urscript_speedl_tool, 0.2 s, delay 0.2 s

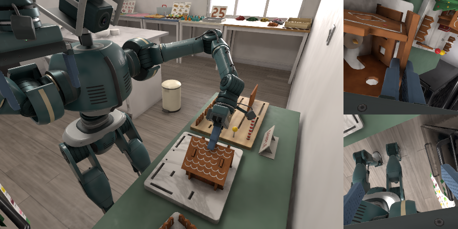R -259 180 363, 0 100 0, -64 0 -77, 110. L 121 426 459, -35 71 -61, -35 -70 -62, 6. Base. Camera 573, -1 55 83, 100 1 0

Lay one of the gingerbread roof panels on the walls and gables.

speedl(in_tool([0.000, 0.000, 0.000, 0.00, 0.00, 0.00]), a=5) # right
rq_move(0) # right
speedl(in_tool([0.001, -0.005, -0.002, -0.01, 0.03, 0.03]), a=5) # left
rq_move(217) # left
set_base([0.000, 0.000, 0.00])
